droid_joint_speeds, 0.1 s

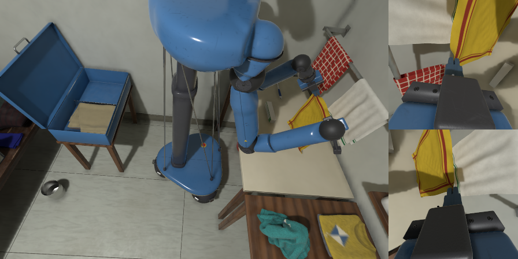R joints 18 14 130 47 -102 -95, 541 -202 596, 62 55 -56, 67 0 74, 2. L joints -35 19 128 -26 -103 -71, 541 9 596, 74 0 -67, -67 0 -74, 2. Torso joints 666. Base. Camera -110 -730 1215, 6 58 -81, 99 4 10

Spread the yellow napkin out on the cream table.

[0.04, 0.00, -0.02, 0.03, 0.00, -0.02, 1.00, -0.03, 0.01, -0.03, -0.03, 0.00, 0.01, 1.00, 0.000, 0.000, 0.005, 0.01]
